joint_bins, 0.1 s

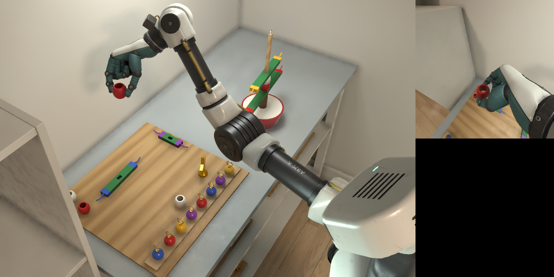R joints 89 36 59 51 -104 19, 627 -428 417, 11 60 -79, 98 -18 0, 18, tips 15 23 124, 15 69 125, 7 45 63, -10 43 56, -22 42 51. Torso joints 247. Base. Camera 240 351 1074, 15 -70 -70, -98 -20 0

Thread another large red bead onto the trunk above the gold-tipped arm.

128 128 129 128 128 128 8 128 128 128 128 128 128 128 128 128 128 128 128 128 128 128 128 129 117 120
